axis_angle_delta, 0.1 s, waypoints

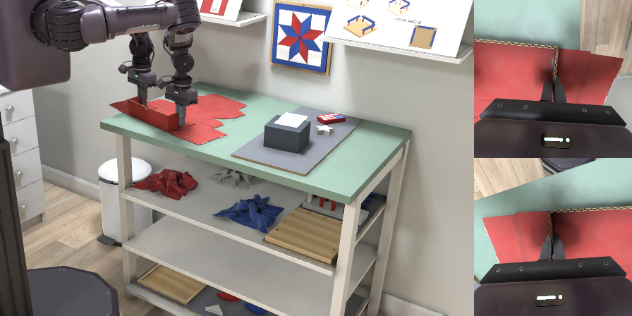R 516 -105 30, -5 -1 -100, -8 100 -1, 2. L 515 113 34, -2 0 -100, -5 100 0, 2. Base. Camera -592 -1503 730, 64 64 -42, 72 -69 4

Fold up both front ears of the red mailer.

right position: -0.4 2.0 0.0; rotation: -0.05 -0.09 0.99 22.1; gripper: 0.0
left position: 0.0 -0.1 -0.1; rotation: 0.13 0.60 -0.79 1.2; gripper: 0.0
base: 0.0 0.1 0.0
